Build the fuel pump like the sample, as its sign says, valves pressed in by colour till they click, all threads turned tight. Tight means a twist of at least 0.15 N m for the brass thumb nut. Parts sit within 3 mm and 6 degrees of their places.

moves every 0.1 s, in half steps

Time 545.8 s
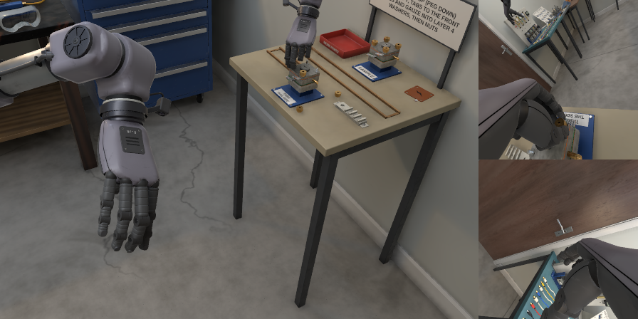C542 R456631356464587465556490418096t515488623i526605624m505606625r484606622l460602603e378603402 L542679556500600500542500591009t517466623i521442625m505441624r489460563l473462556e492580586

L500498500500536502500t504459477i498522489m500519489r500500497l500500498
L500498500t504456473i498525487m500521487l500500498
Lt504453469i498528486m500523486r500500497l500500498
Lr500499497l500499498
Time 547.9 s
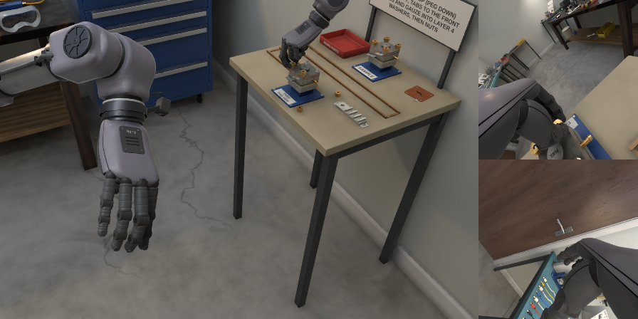C542 R456631356464587465556490418096t515488623i526605624m505606625r484606622l460602603e378603402 L542679557499600500595501530005t518464623i521446624m505440624r488457556l472460551e496594568

Lt502455470
Li499518491m500528482
L505500486498500498500t501466481m500524487
L505498486t500487495i500505498m500509496
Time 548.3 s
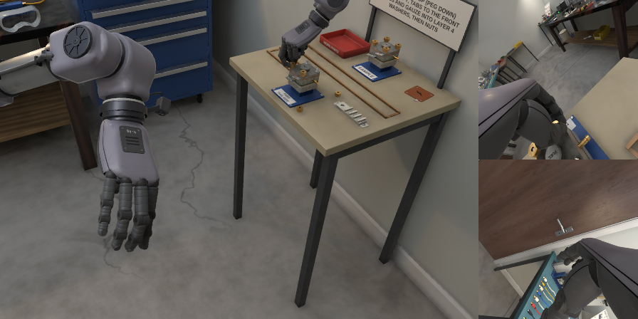C542 R456631357464587466556490418096t515488623i526605624m505606625r484606622l460602603e378603402 L541679558499600501596500529000t516461622i521452621m505440625r488457556l472460551e496595568

Lt501500500i500499500m500501500
L505496486t500500499m500500499
Lt500500499i500498499m500500499
L503496488498498498500i500498500m500500499
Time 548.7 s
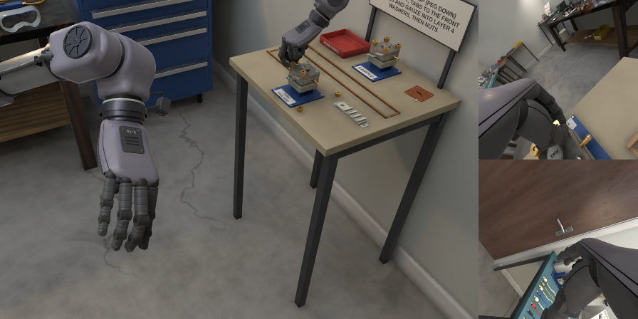C542 R456631357464587466556490418096t515488623i526605624m505606625r484606622l460602603e378603402 L542678558500600501596500529005t518464622i521451622m505437625r488457556l472460551e496594569

L503496488498494498500t499501499i500496500m500499499
L503496488498488500500t499507501i501489503m500495500r500501503l500501502
L503498488498478500500t498509502i501484504m500494500r500503506l500502505
L501500488498450498500i502481504r500503506l501502506
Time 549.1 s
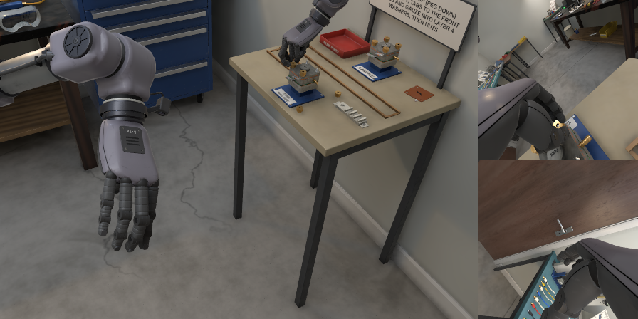C542 R456631357464587466556490418096t515488623i526605624m505606625r484606622l460602603e378603402 L542677558500600501593500537015t516469623i521447622m505432625r488458558l473461553e496593571

L497502486498422498500t499503501i502479504m500499500r500502507l500501505
L497502484496408500500i502479504l500501504
L500500498498404500500i500497501m500502500
L500500502500406498500i499505500m500502500r500500502
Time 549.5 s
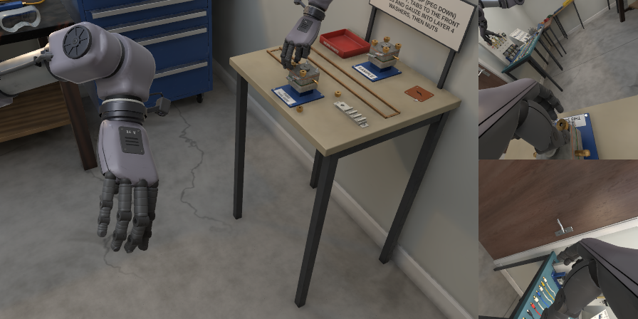C542 R456631356464587466556490418096t515488623i526605624m505606625r484606622l460602603e378603401 L542678556500600501556500583029t516472624i523425626m505431625r489460565l473463559e494584582

L498502500500402500500i499508499m500502500r500500501
L498502500498402500500
L500502500498410498500m500501500
L498502500498440498500i500501500
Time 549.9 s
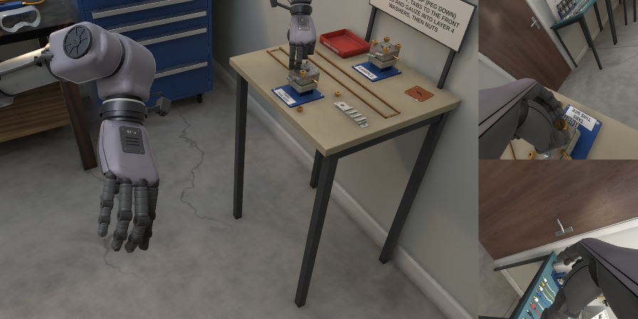C542 R456631356464587466556490418096t515488623i526605624m505606625r484606622l460602603e378603401 L542678556499600501491499600024t516472624i522433625m505433625r489460566l473463559e488572593

hold
hold
hold
L500502500i500501500m500501500
